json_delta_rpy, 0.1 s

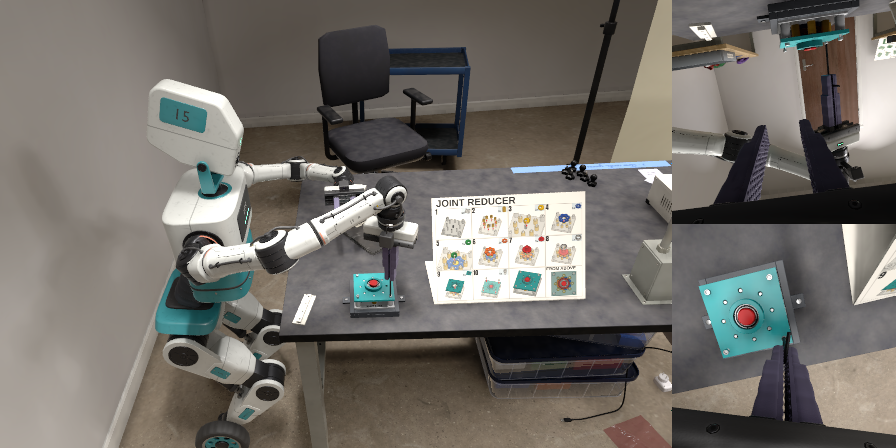R 568 -289 138, 0 0 -100, 92 -40 0, 3. L 461 -54 162, 0 -100 -1, 100 0 0, 36. Base. Camera 451 -1253 990, -2 82 -57, 100 -2 -6

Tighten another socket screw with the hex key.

{"right": {"rotation": {"roll": -0.2, "pitch": -0.1, "yaw": -12.8}, "grip": 0.00}}
